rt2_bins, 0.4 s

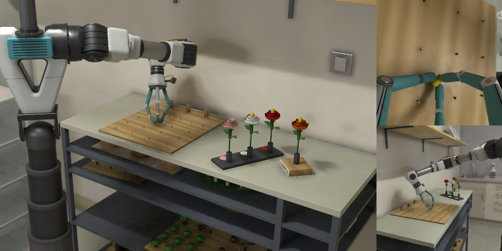R 387 -464 37, -50 6 -86, -31 92 25, 11, tips 0 -13 200, 8 5 198, -11 7 200. Base. Camera -1778 -199 927, 91 -17 -39, -18 -98 1

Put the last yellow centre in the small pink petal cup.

0 108 114 127 119 71 130 255 128 128 128 128 128 128 128 128 128 128 128 128
